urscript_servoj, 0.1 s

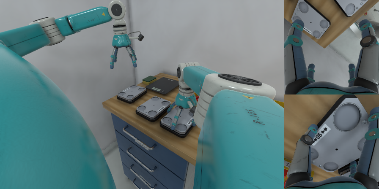R joints 81 3 -71 33 79 -81 -46, 561 -16 38, 0 -1 -100, 0 100 -1, 112, tips 0 -47 131, 87 0 116, 0 78 121, -87 0 115. L joints 83 59 -61 85 -85 101 -46, 516 291 251, 0 0 -100, 0 -100 0, 126, tips 0 73 123, 73 0 123, 0 -73 123, -73 0 123. Torso joints 487. Camera 109 -220 438, 61 61 -50, 68 -73 -6
servoj([1.4132, 0.0569, -1.2375, 0.5709, 1.3717, -1.4206, -0.7970]) # right
rq_move(29) # right
set_thumb([0.000, -0.047, 0.131]) # right
set_index([0.087, 0.000, 0.116]) # right
set_middle([0.000, 0.078, 0.121]) # right
set_ring([-0.087, 0.000, 0.115]) # right
servoj([1.4418, 1.0364, -1.0684, 1.4848, -1.4868, 1.7636, -0.8060]) # left
rq_move(0) # left
set_thumb([0.000, 0.073, 0.123]) # left
set_index([0.073, 0.000, 0.123]) # left
set_middle([0.000, -0.073, 0.123]) # left
set_ring([-0.073, 0.000, 0.123]) # left
set_torso([0.487])

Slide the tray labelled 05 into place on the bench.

servoj([1.4064, 0.0598, -1.2381, 0.5752, 1.3715, -1.4157, -0.7963]) # right
rq_move(0) # right
set_thumb([0.000, -0.071, 0.125]) # right
set_index([0.098, 0.000, 0.106]) # right
set_middle([0.000, 0.092, 0.113]) # right
set_ring([-0.097, 0.000, 0.107]) # right
servoj([1.4420, 1.0372, -1.0681, 1.4858, -1.4864, 1.7638, -0.8057]) # left
